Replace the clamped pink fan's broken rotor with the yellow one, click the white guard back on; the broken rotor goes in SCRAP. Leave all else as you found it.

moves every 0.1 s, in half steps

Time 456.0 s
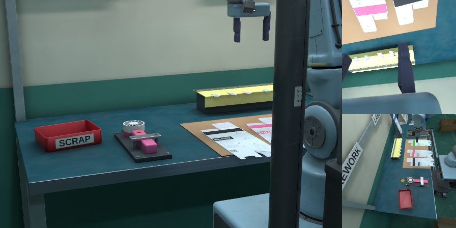C515 R543546604500600499406500467072e570477530

hold
R492504497500498500500
R484508492500496500500
R463518484500494500500
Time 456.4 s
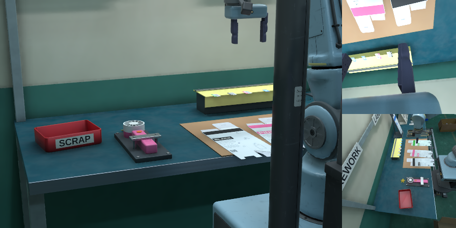C515 R541548603500600499406500465072e570477530

R441530474500488500500
R423538468500484500500
R414544464500482500500
R409544461500482500500
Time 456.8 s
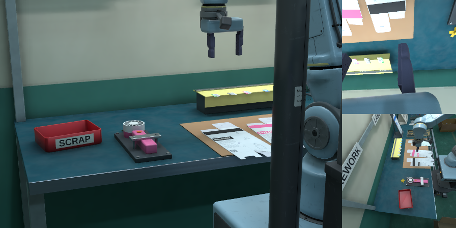C515 R523557596500600499411500454072e566478531

R407546460500482500500
R410544459502482501500
R407546460502482501500
R407546460500482500500
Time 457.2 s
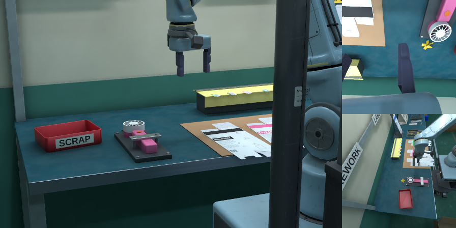C515 R503567587500600500418500442072e557481534

R409546461500482500500
R410546462501482503500
R410546459501482503500
R413544461500482500500
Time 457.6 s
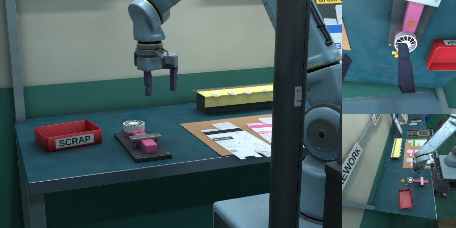C515 R486576579500600500426500433072e545486538

R420540466500484500500
R438530475500488500500
R460520481500492500500
R480510490
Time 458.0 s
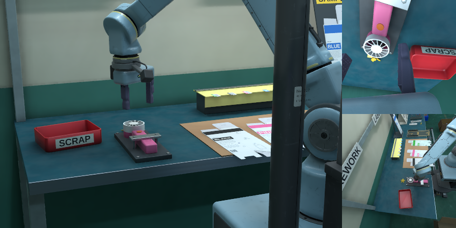C515 R472583573501600500433500426072e535491540

R494502498501498503500
hold
R500500500500500500500
hold
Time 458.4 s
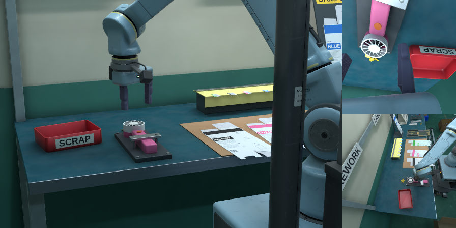C515 R471583573500600500433500425072e534491541

R500500500
R501502506
R498510511
R495522523
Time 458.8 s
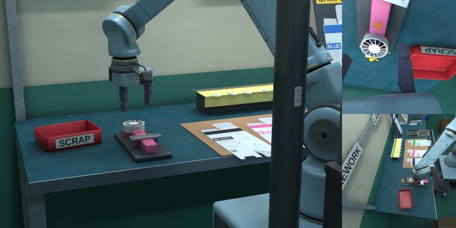C515 R471584574500600500433500425072e534492541

R494532536
R493542545
R491548548
R494548536
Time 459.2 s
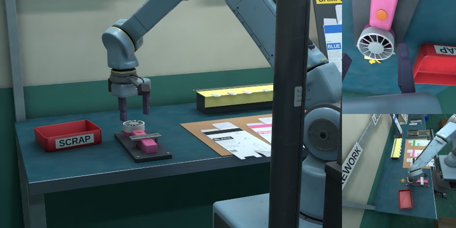C515 R469594584500600500433500425072e529498548

R499544521500500500492
R504534509
R504522505
R503510502
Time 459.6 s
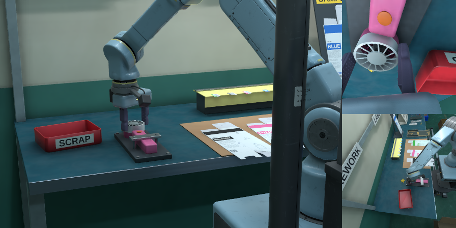C515 R470600586500600500433500425064e526502552

hold
R500500500
R500500500500500500460
R500500500500500500460
R500500500500500500460
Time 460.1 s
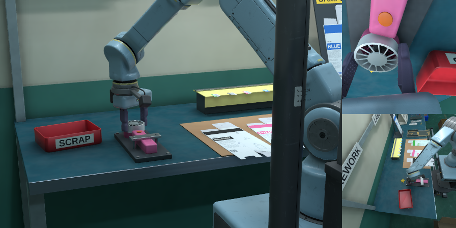C515 R470600586500600500433500425055e526502552

R498500499500500500460
R498500499500500500490
R498500499500500500490
R498500499500500500490
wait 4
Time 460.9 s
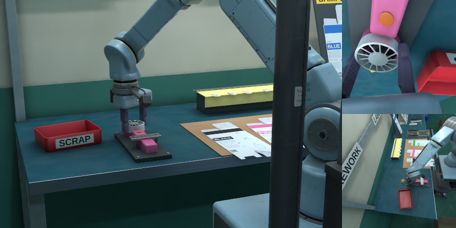C515 R470600586500600500433500426054e526502552

R498490499
R500478500
R500466500
R503464502
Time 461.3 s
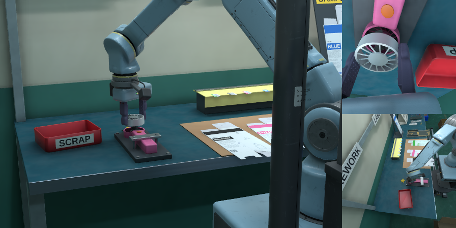C515 R470595586500600500433500425054e528500551

R512468503
R526476504
R550492508
R571504512
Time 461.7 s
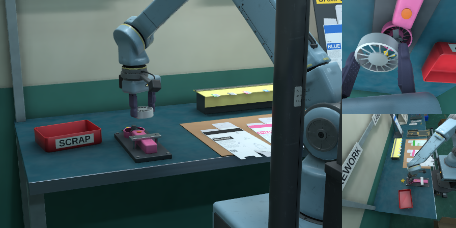C515 R476591587500600500433500425054e533496550

R585512516
R585516516
R565532510
R539548506
